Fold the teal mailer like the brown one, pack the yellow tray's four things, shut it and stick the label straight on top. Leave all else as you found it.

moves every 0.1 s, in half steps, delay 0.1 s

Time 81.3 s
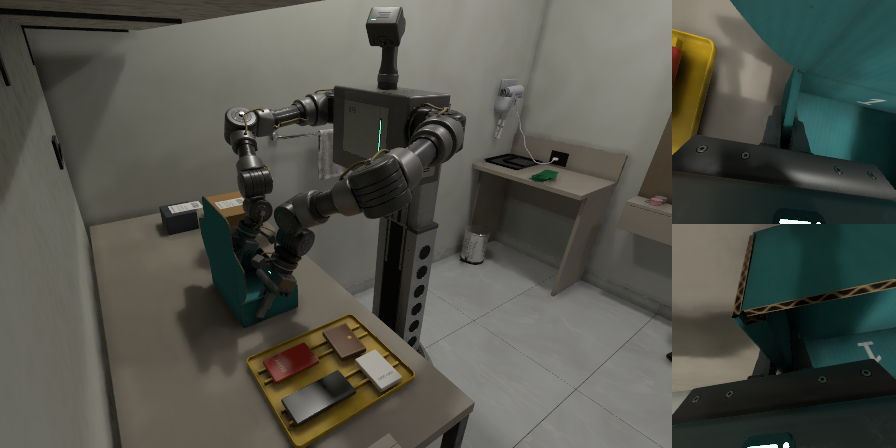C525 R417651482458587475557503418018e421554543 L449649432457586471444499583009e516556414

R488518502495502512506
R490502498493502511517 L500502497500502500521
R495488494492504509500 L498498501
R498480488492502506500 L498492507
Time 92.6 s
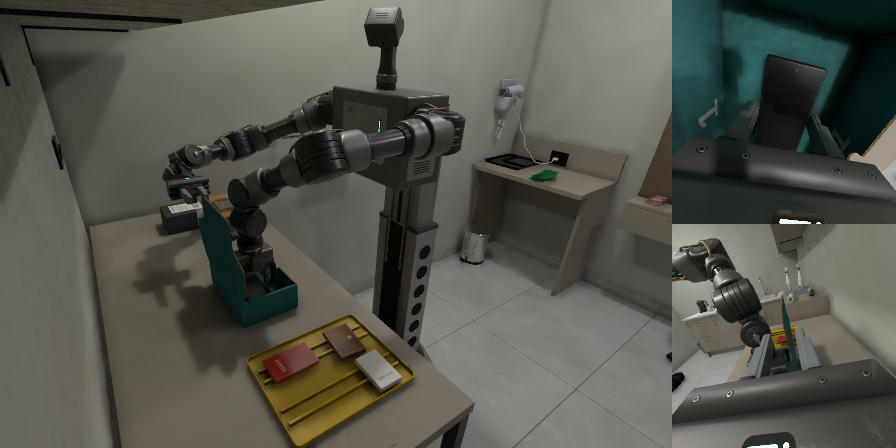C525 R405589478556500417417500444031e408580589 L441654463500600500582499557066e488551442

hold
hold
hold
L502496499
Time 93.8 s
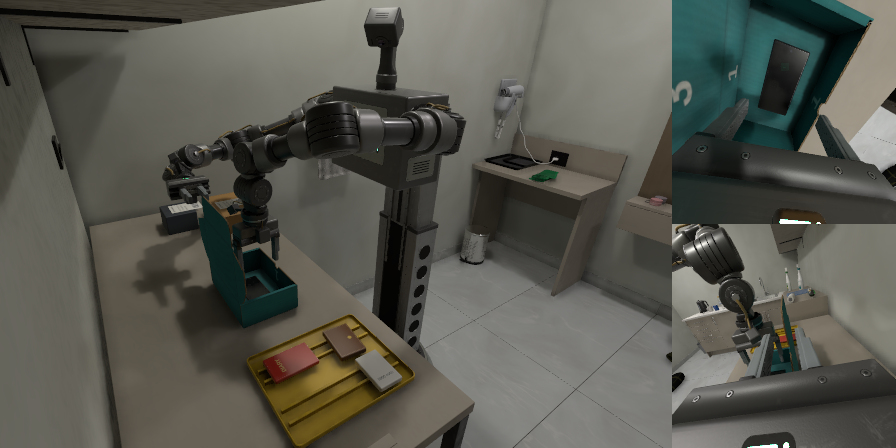C525 R405589478556500417417500444031e408580589 L447629460500600500573500568102e496532433

L585444430502424499500
L584446428502424499500e591452440
L578454428502424499500e590454449
L568464426502426499500e587472454
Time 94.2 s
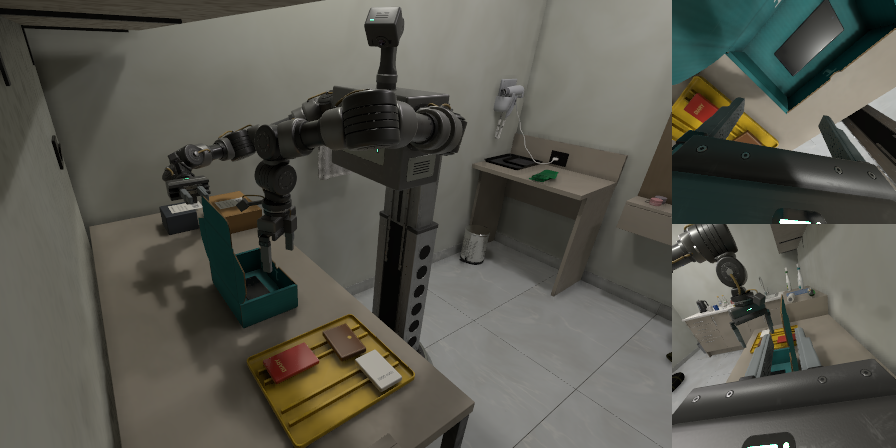C525 R406589477556500417417500444031e408580589 L466615443499600500523500597105e519522415

L556480417500432497500
L541496414499442498500
L523514408499454498500
L511528403500464500500
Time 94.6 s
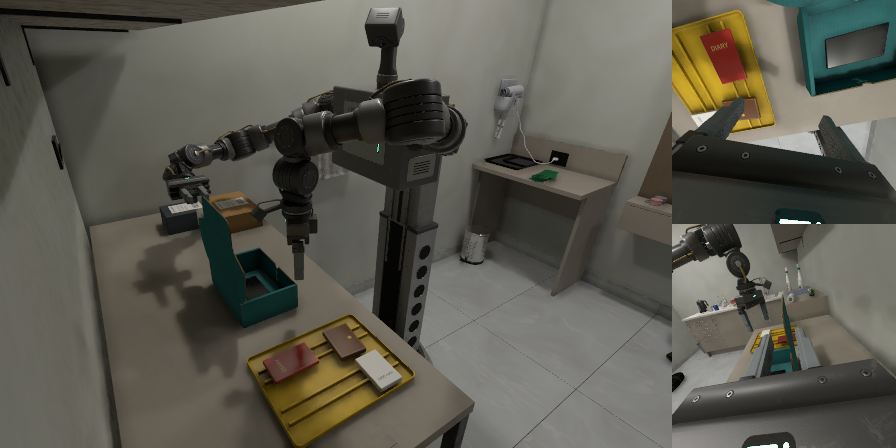C525 R406589478556500417417500444031e408580589 L476611429499600500481500598105e530521409

L497544399500468500500
L487554396500468500500
L483560395499470498500
L483556400497472500500
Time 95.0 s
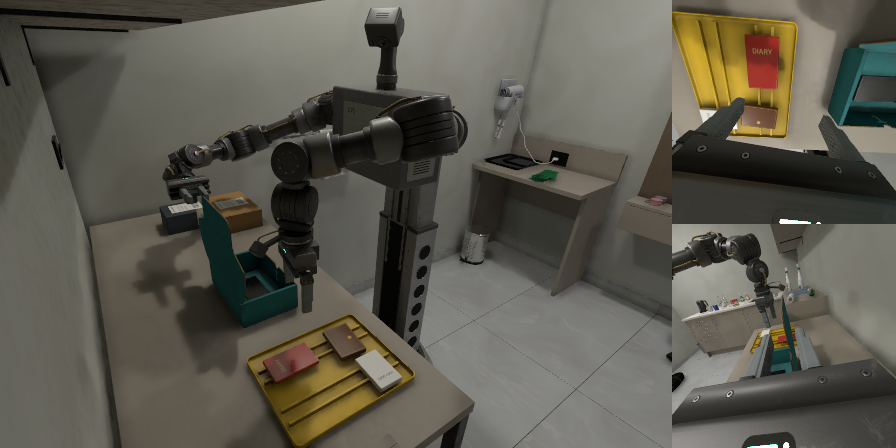C525 R406589478556500417417500444031e408580589 L475621405500600501454499589105e532531406

L487536438498482501500
L495514478
hold
hold
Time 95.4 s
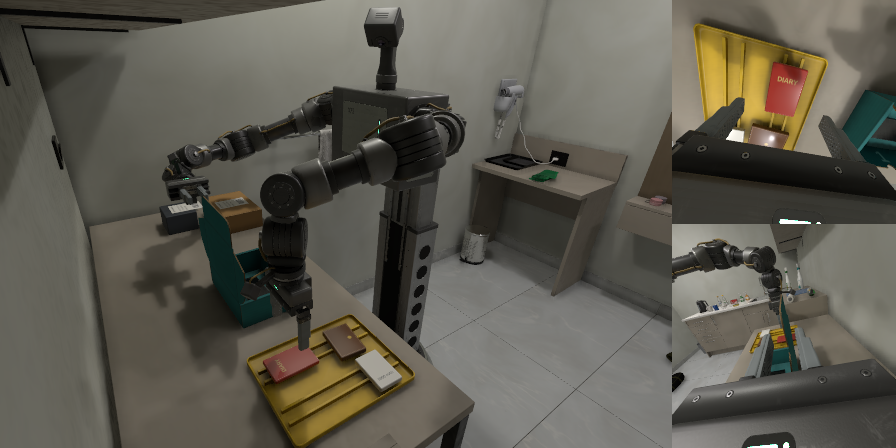C525 R405589477556500417417500444031e408580589 L474628394500600501445499583105e529535407

hold
hold
L497502500
hold
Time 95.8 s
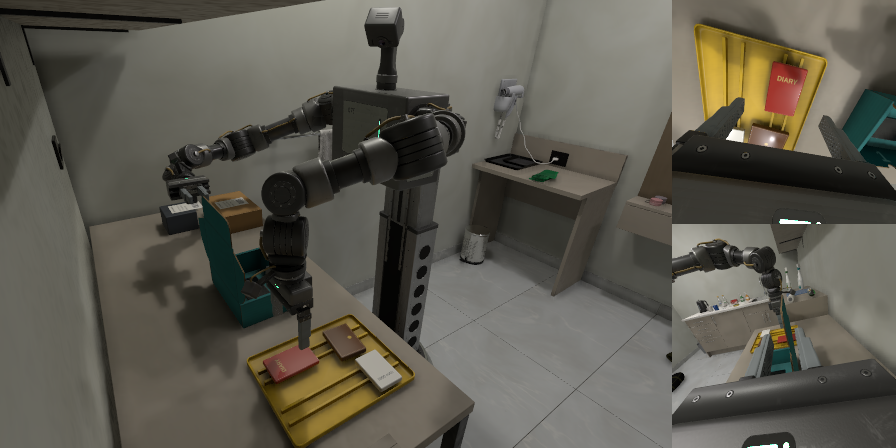C525 R405589478556500417417500444031e408580589 L474627394500600500445499583105e529535407

L498500501
hold
hold
hold
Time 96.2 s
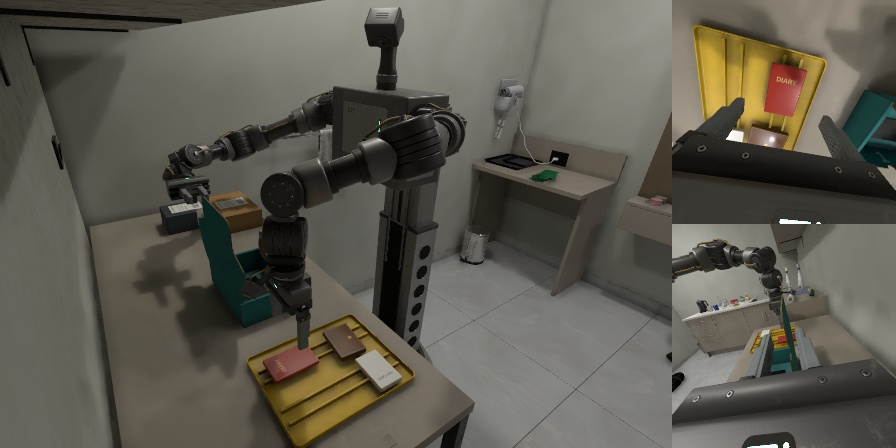C525 R406589478556500417417500444031e408580589 L473628394500600500445499584105e529535407

L500532500500500500495
L500564500
L502578499
L497570497
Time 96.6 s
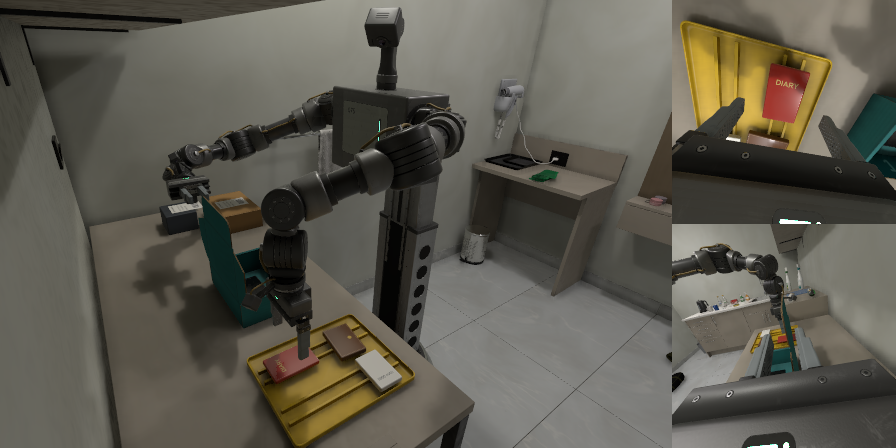C525 R406589478556500417417500444031e408580589 L473636394500600501445499584105e528539407

L499564498
L501556502
L501542502498500501495
L500528500
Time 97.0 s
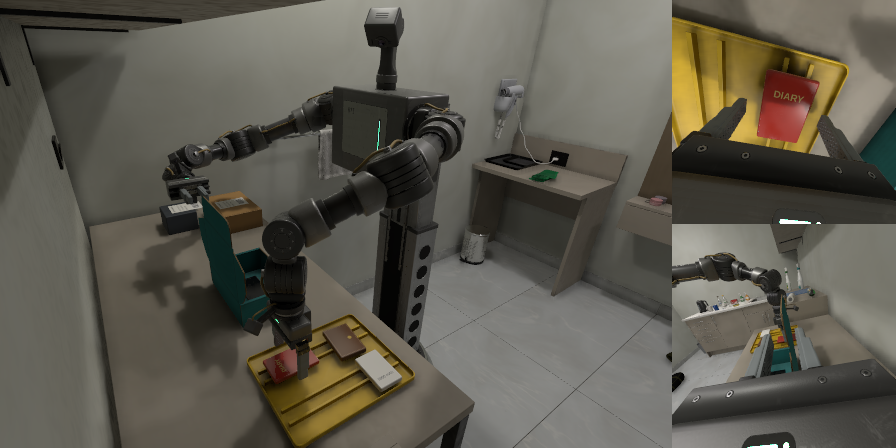C525 R405589478556500417417500444031e408580589 L473650394500600500445500584096e525549408

L498512501500500500495
hold
hold
L500500500500500500495
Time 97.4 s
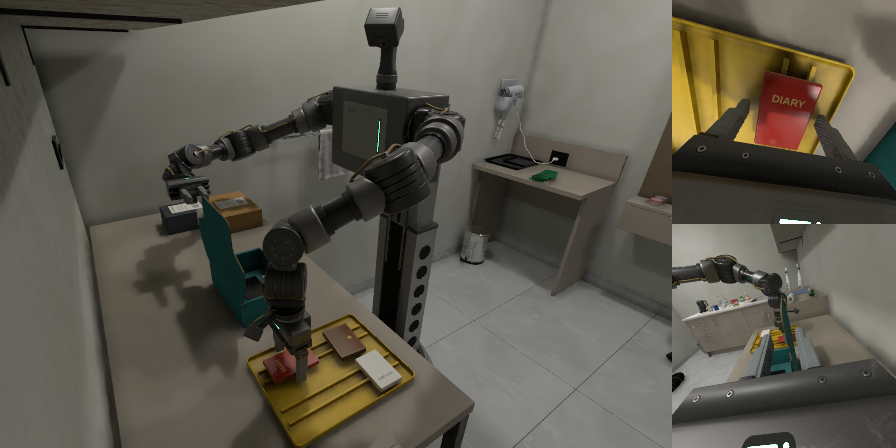C525 R405589478556500417417500444031e408580589 L473651394500600500445500584091e524551409

hold
L502500499500500500495
hold
L501500502500500500495
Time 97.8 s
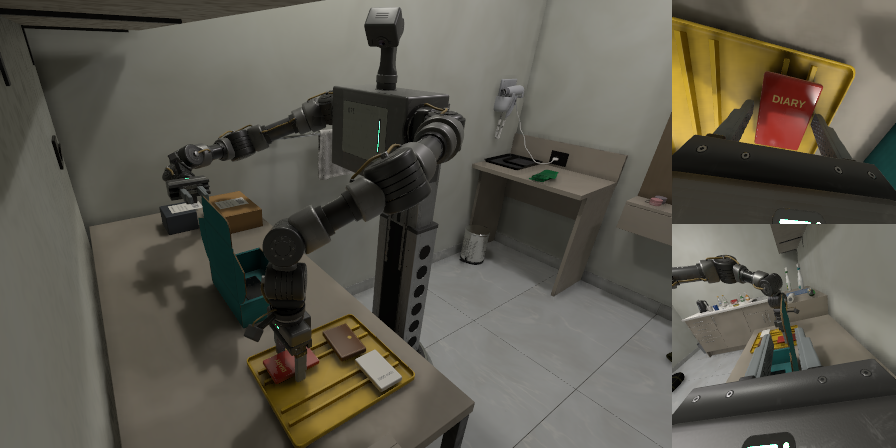C525 R405589478556500417417500444031e408580589 L473651394500600500445500584081e524551409

hold
L500500500500500500495
hold
L500500500500500500495
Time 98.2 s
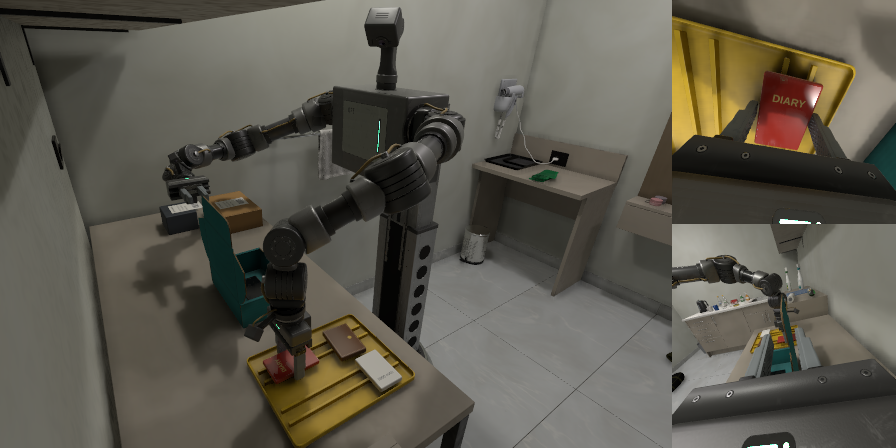C525 R406589478556500417417500444031e408580589 L473652394500600500445500584071e524551409

hold
L501498502500500500495
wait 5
L500498500500500500504
hold
hold
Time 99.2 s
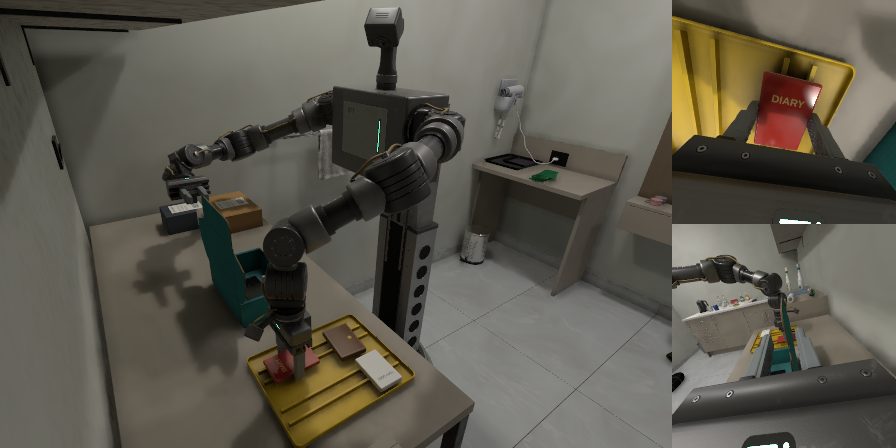C525 R405589478556500417417500444031e408580589 L473651394500600500445500584067e524551409

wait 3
L501488502
L501470502
L502438509500502500500
L505414522500506500500
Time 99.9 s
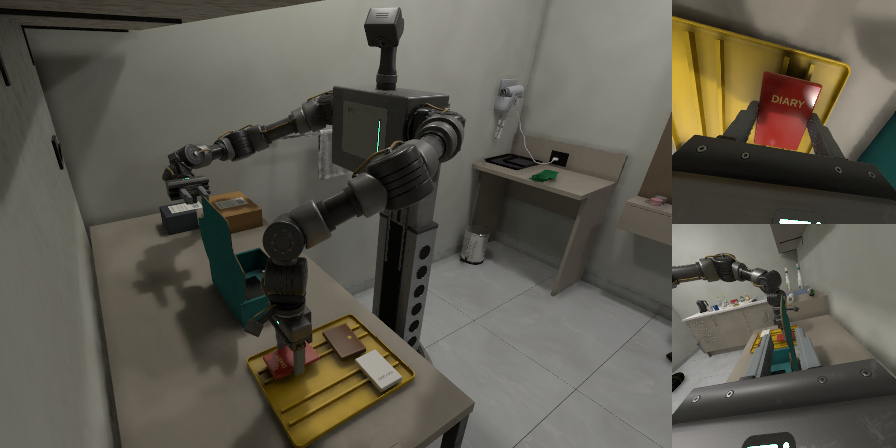C525 R405589477556500417417500444031e408580589 L473647394500600500445500584067e525549408

L512420555500516500500
L517440590500526500500
L520454608502532499500
L515460609502532499500
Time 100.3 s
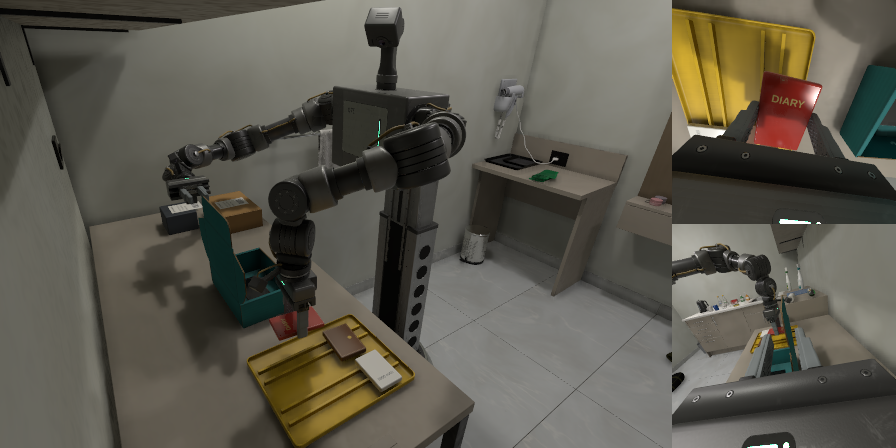C525 R406589478556500417417500444031e408580589 L476632408499600500457500590067e531538406

L505468607502532499500e485470510
L493474607502536499500e464474519
L476482603502550499500e446480529
L459492598500566500500e431486539
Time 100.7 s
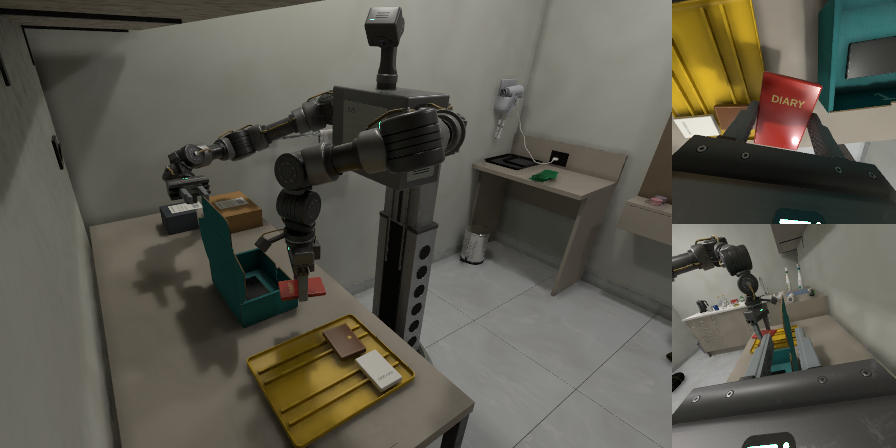C525 R406589478556500417417500444031e408580589 L475625432500600500487500599067e525531409

L442500590500576500500
L429506587500582500500
L419512585500582500500
L415516583500582500500
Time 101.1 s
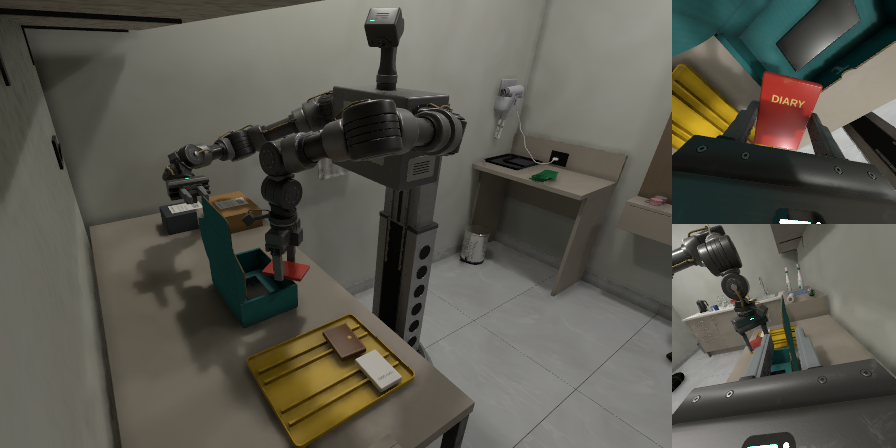C525 R405589478556500417417500444031e408580589 L461627451500600500543500590067e508530421

L414516584501584502500
L419514577501578502500
L449508548501548502500
L481504518498520501500
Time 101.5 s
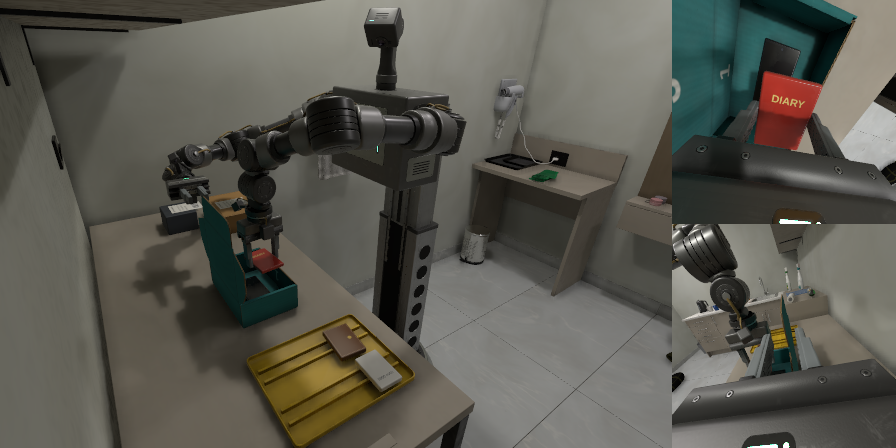C525 R405589478556500417417500444031e408580589 L446629465500600501581499559067e495532434

L502500499
hold
hold
hold
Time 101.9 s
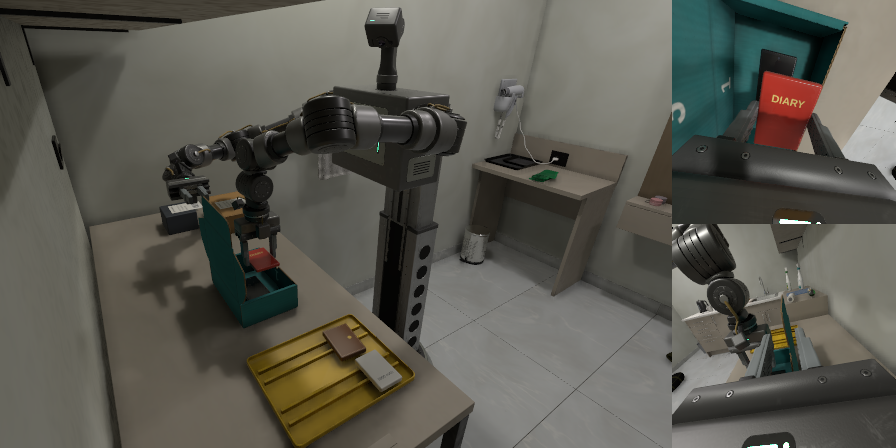C525 R406589477556500417417500444031e408580589 L446630465500600500583500556067e492532437

L486526493
L476552484
L478564482
L484564487
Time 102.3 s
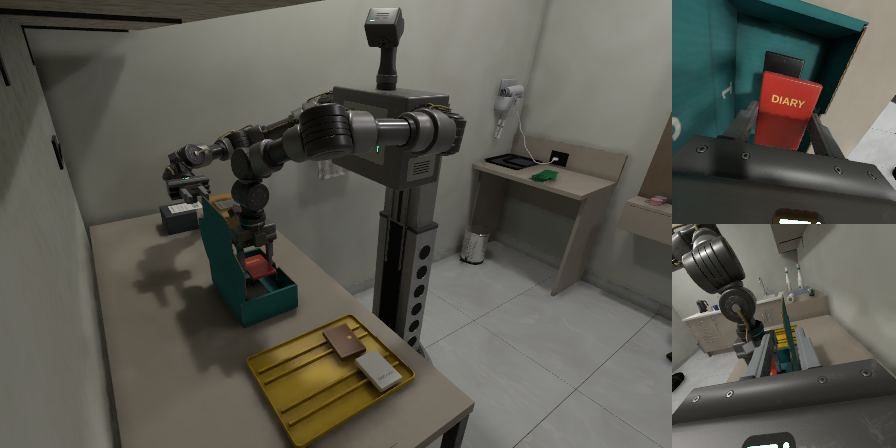C525 R405589478556500417417500444031e408580589 L442638463500600500583500556067e490538440

L491562495
L497558500
L500542500
L500526500501500502515
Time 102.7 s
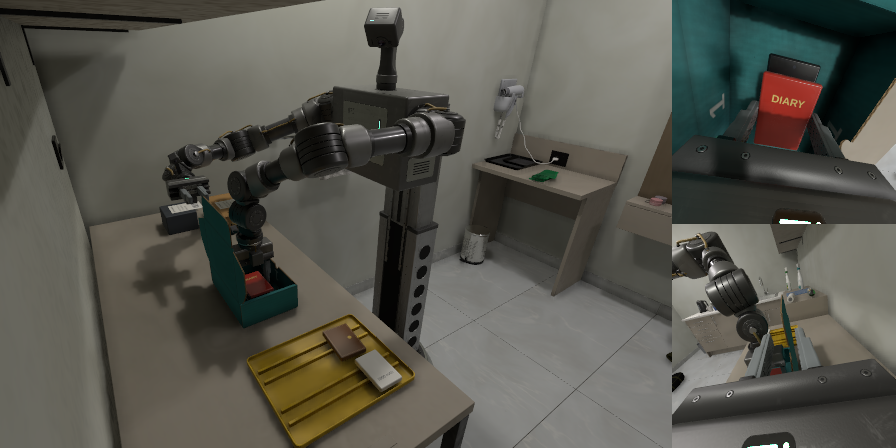C525 R405589478556500417417500444031e408580589 L441650463500600500583500556067e488547442

hold
hold
hold
L500496500
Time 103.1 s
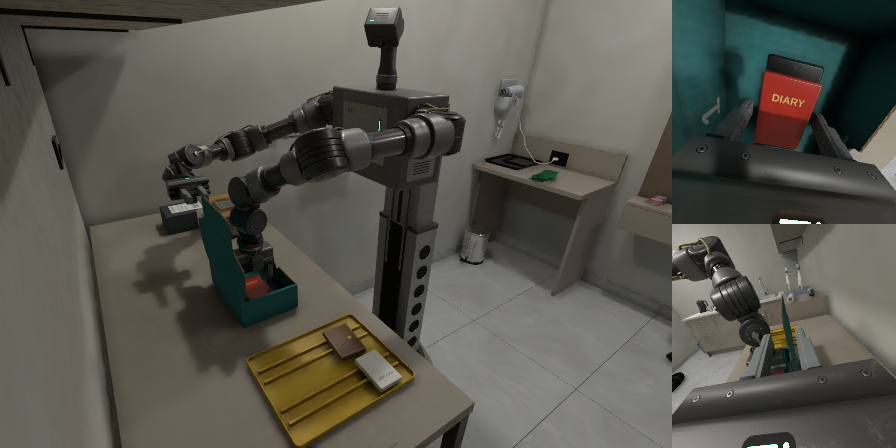C525 R405589478556500417417500444031e408580589 L441652462500600501583500556082e488548441

L500476500
Re500498500 L503450500e503456495
L510418500
L525402495500500500523
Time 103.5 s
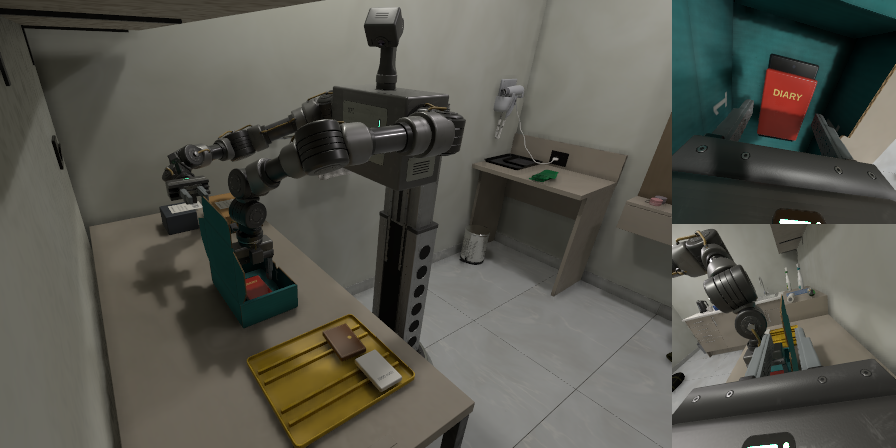C525 R405589478556500417417500444031e408580589 L441644462500600500583500556082e489544441

L548422473500502500500
L572454443499504498500
L588480422502504499500
L595490414502504499500
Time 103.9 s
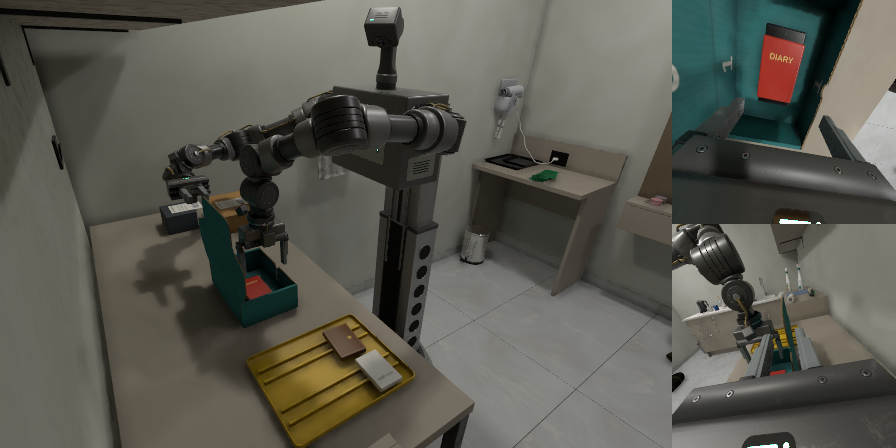C525 R405589478556500417417500444031e408580589 L454630453499600500584501554105e502530427

L599496413502506499500
L598494414500506500500
L597494417499504498500
L596494415499504498500
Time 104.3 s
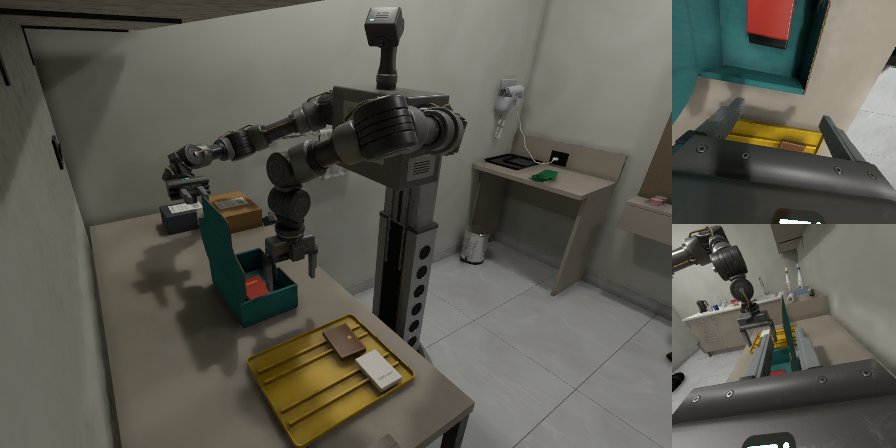C525 R406589478556500417417500444031e408580589 L473629437499600501586501552105e517528414

L596496415500506500500e611506450
L599496413500506500500e622510453
L599494413500506500500
L592494419e610516474
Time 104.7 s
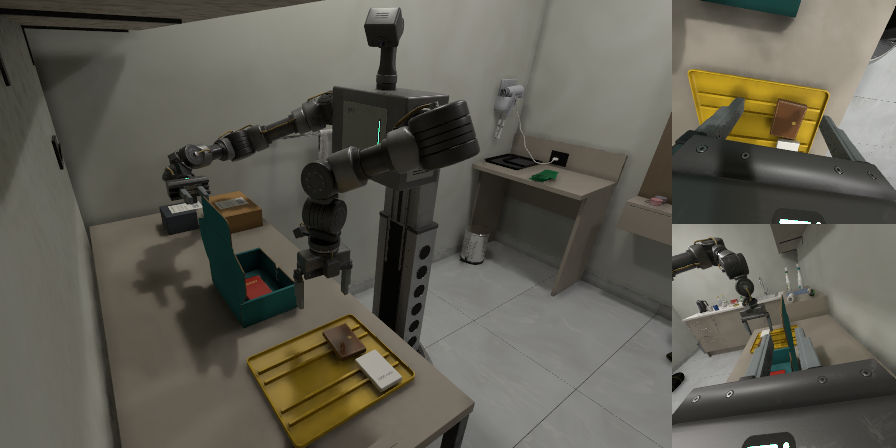C525 R406589477556500417417500444031e408580589 L495628416499600500588501548105e548529401

L559496452499502498500e568518485
L520498483
hold
hold
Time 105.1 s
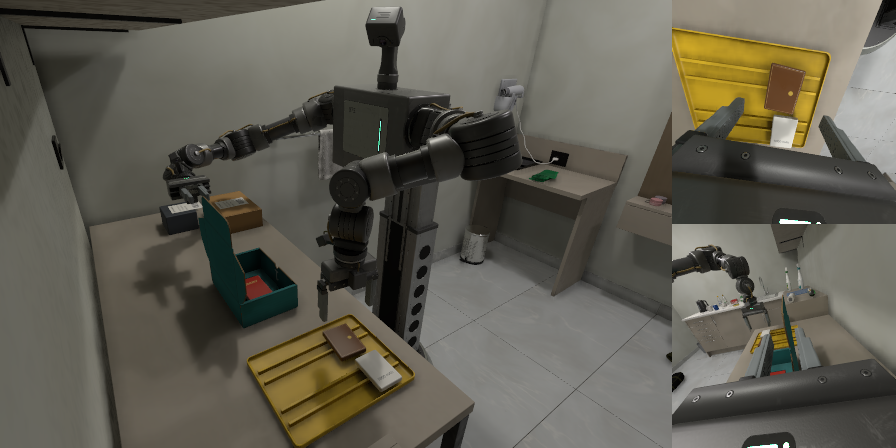C525 R406589478556500417417500444031e408580589 L503627410499600500588501547105e557531399

hold
hold
hold
L502500499
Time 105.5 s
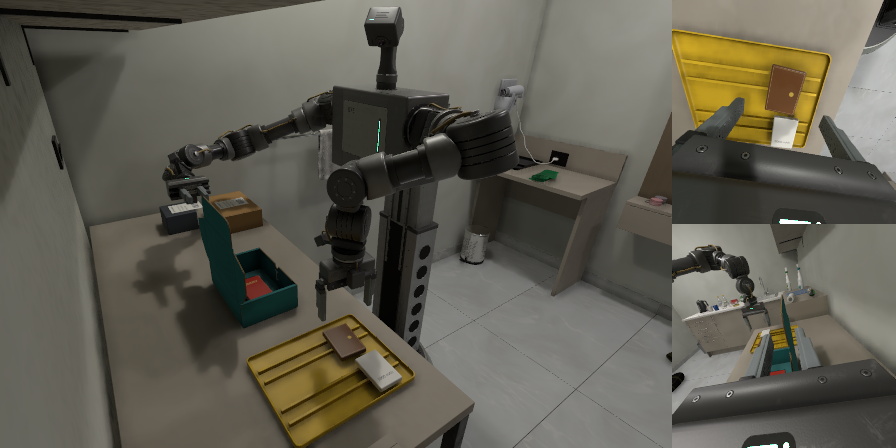C525 R406589478556500417417500444031e408580589 L503627410499600500588501547105e557531399

hold
hold
hold
hold
L498532501500500500495
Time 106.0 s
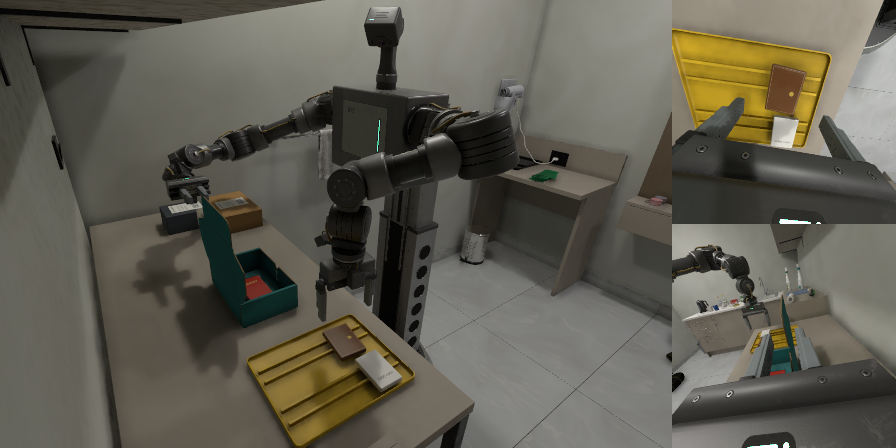C525 R405589478556500417417500444031e408580589 L503627410500600500588500547105e557531399

L497564503
L497578503
L497572503
L500564503500502500495
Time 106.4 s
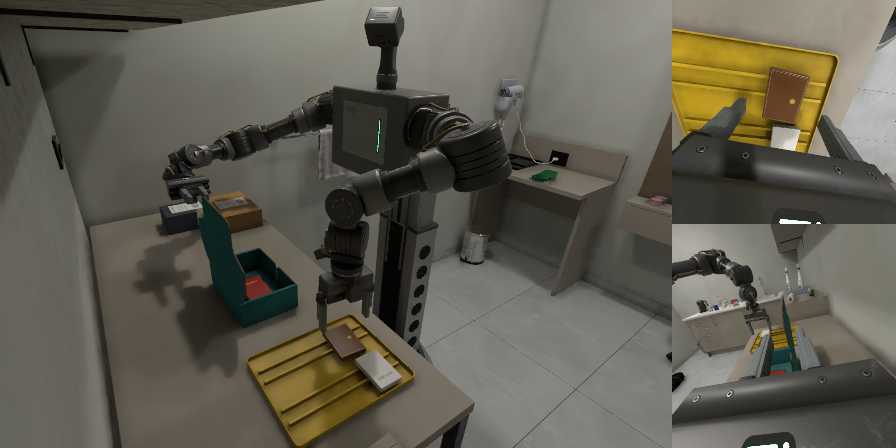C525 R405589478556500417417500444031e408580589 L502638410500600500588500547100e554537399

L501556502
Re500502500 L500540500500500500495e497536500
L500526500e503530500
L500512500
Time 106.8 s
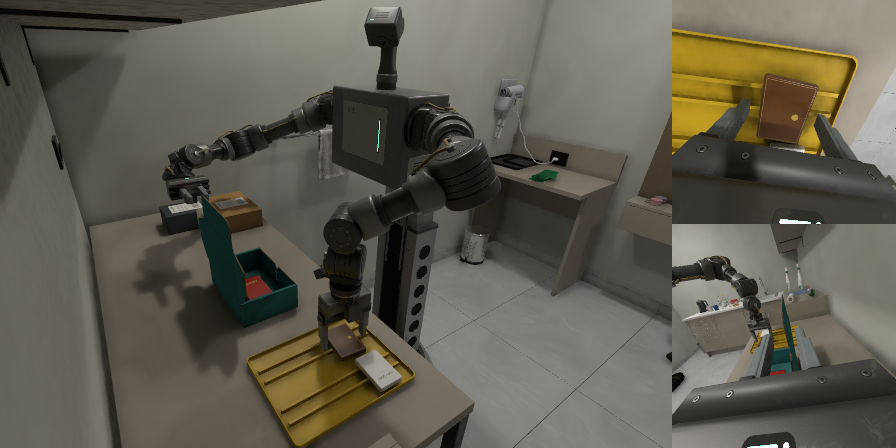C525 R406589478556500417417500444031e408580589 L502650410500600500589500546090e551545399

hold
hold
L501500502500500500495
hold
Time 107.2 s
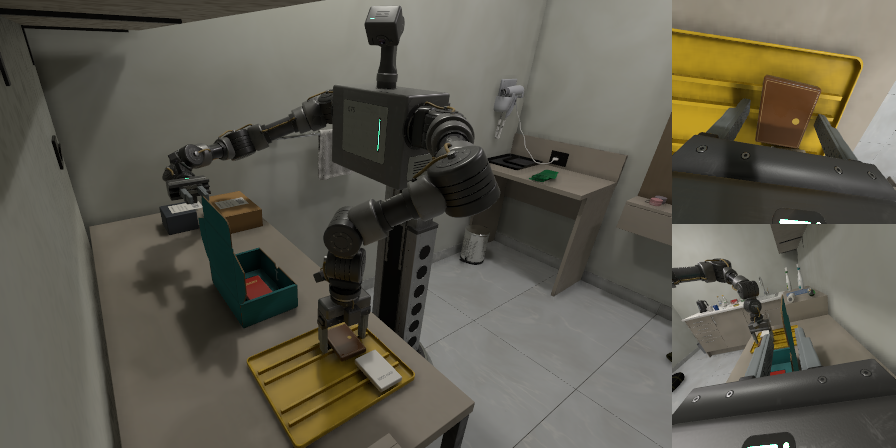C525 R406589478556500417417500444031e408579589 L502651410500600500589500546090e551547399

L500500500500500500495
hold
L500500500500500500495
hold
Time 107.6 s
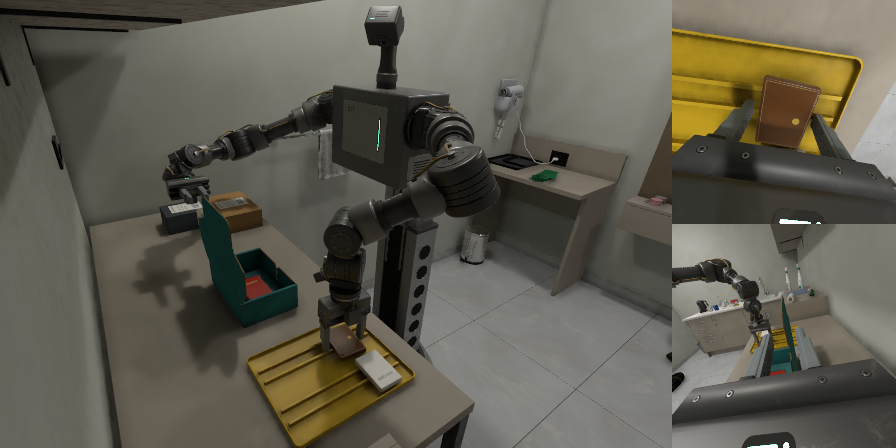C525 R406589478556500417417500444031e408579589 L502651410500600500589500546075e551547399

L500500500500500500495
hold
L501500502500500500495
hold
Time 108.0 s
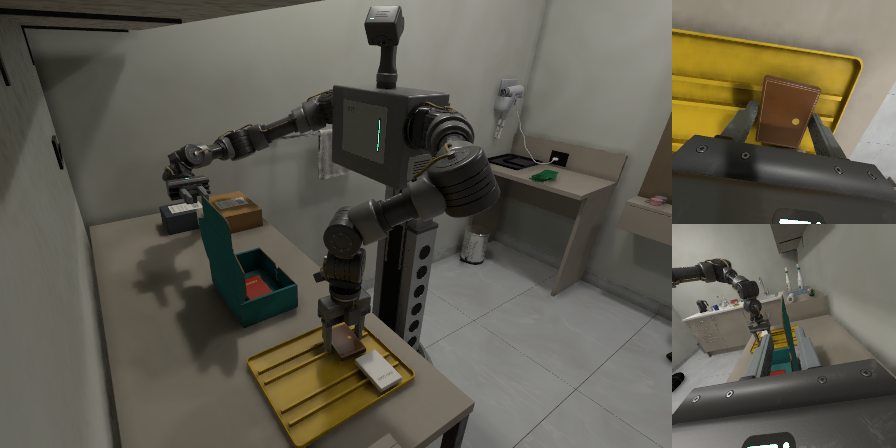C525 R406589478556500417417500444031e408579589 L502651410500600500589500546070e551547399

L500500500500500500495
L500500500
L500500500500500500495
hold
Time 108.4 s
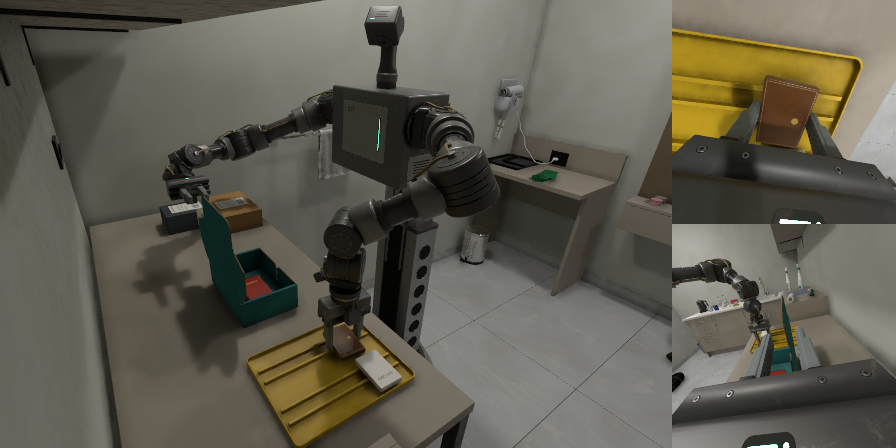C525 R406589478556500417417500444031e408579589 L502651410500600500589500546062e551547399

L500500500500500500495
L500500500500500500504
hold
L500498500
L500488500500500500504
L498472501
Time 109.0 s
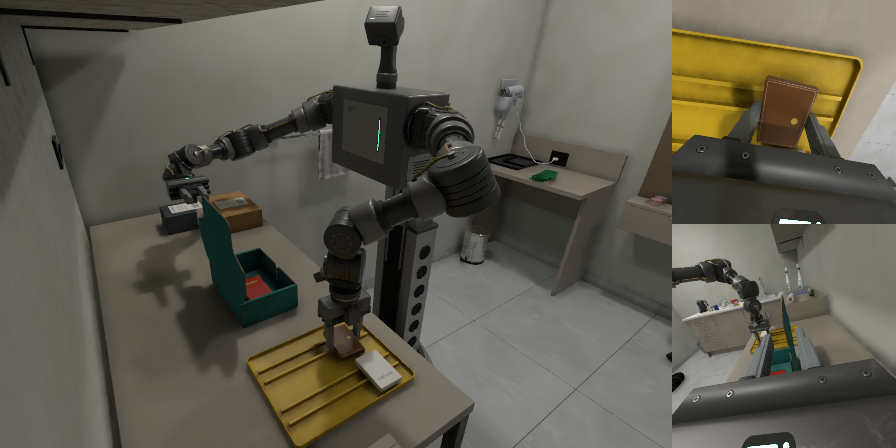C525 R406589478556500417417500444031e408579589 L502651410500600500589500546060e551547399

L494440508
L483416520
L456424544500498500500
L431450567500496500500
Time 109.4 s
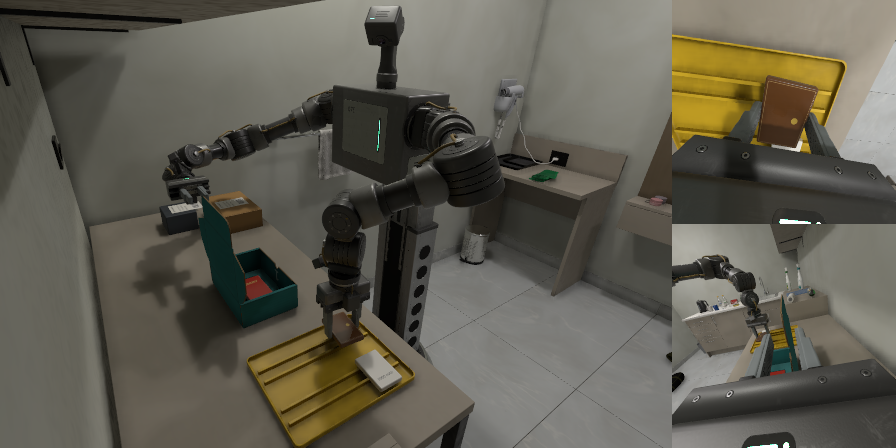C525 R406589477556500417417500444031e408579589 L500638413499600500588501547059e550539400

L416466580500494500500e404478528
L411472584502494499500e397480536
L411476587e395484543
L415480586500496500500
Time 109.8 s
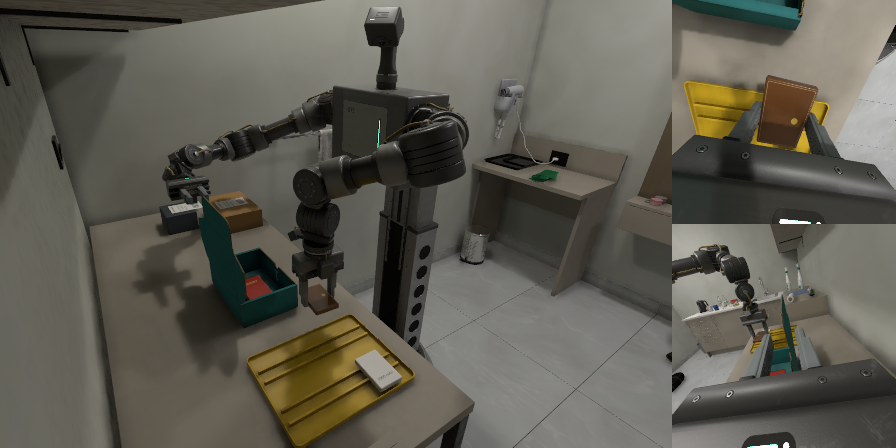C525 R405590478556500417417500444031e408580589 L485631427500600500587500550059e534536404

L417486584500494500500
L412492585501494502500
L408500586501494502500
L411504587
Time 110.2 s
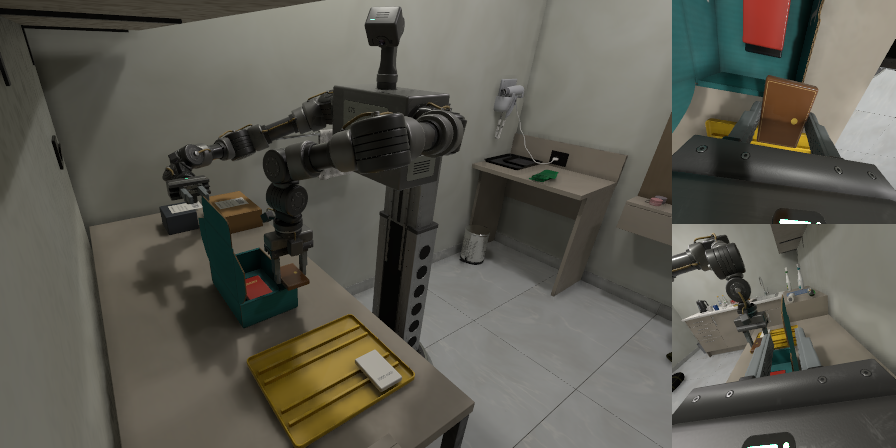C525 R406589478556500417417500444031e408580589 L466628445500600500585500553059e514535416

L411506587498496501500
L418504580498494501500
L450504552
L484502518
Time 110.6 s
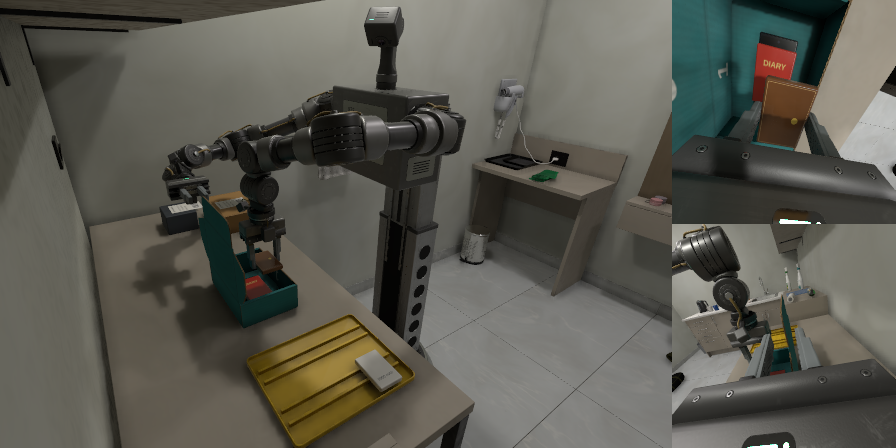C525 R405589478556500417417500444031e408580589 L448629463500600500583500556059e495538433

L502500499
hold
hold
L498498501
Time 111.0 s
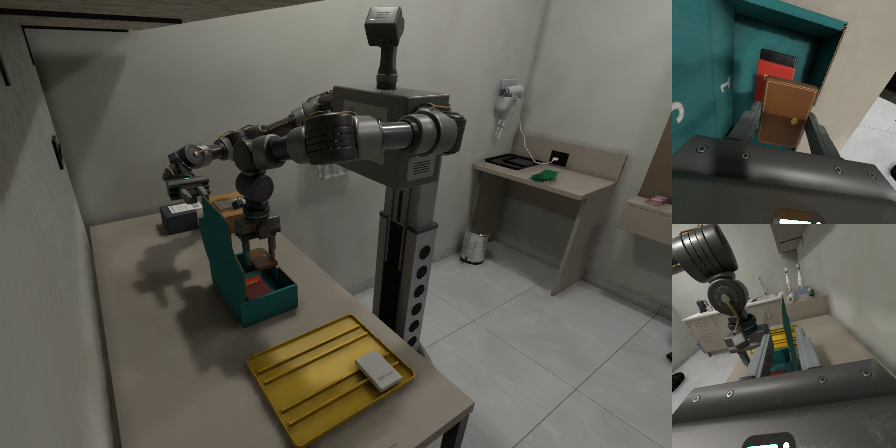C525 R406589477556500417417500444031e408580589 L446630465500600500583500556059e493538435

L497498503
L496498501
hold
hold
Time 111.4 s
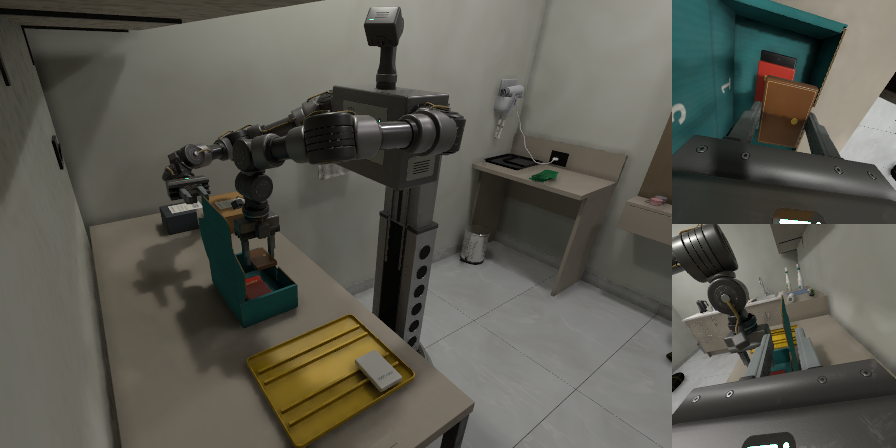C525 R405589478556500417417500444031e408580589 L445630466500600500583500556059e493538435

hold
hold
L485534491
L472568482
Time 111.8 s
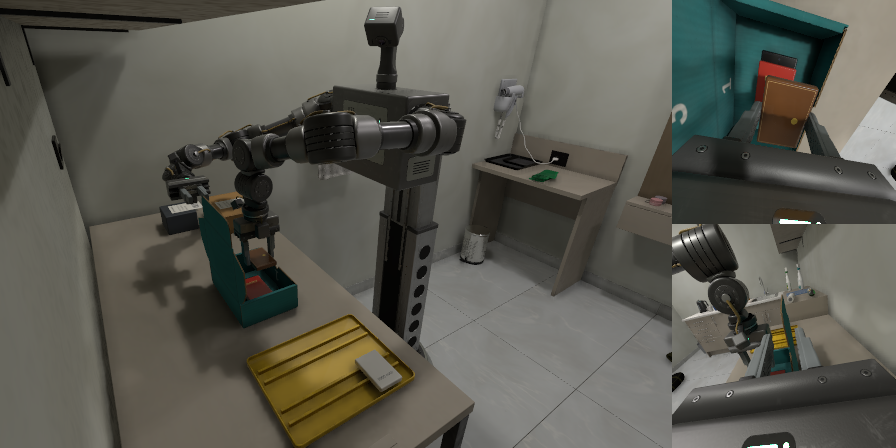C525 R405589478556500417417500444031e408580589 L445630466500600500583500556059e493538435

L475584482
L485576489
L496554495
L502530499498500501515
